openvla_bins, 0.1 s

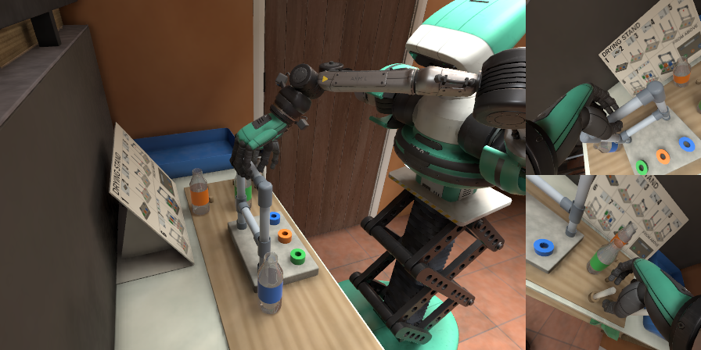R 6 -27 1060, 0 86 51, -94 18 -30, 39, tips 15 20 124, 24 74 125, 6 74 125, -10 40 66, -22 39 60. L -24 -16 725, -4 84 55, 96 -12 25, 21, tips 15 -28 124, 21 -65 126, 4 -64 126, -13 -63 121, -28 -60 109. Camera 639, 1 -86 -51

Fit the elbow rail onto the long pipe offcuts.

128 129 129 128 128 128 89 128 129 128 128 127 128 129 127 128 128 128 128 128 128 128 130 120 121 128 128 128 87 128 133 128 128 123 128 128 123 128 128 122 128 128 121 128
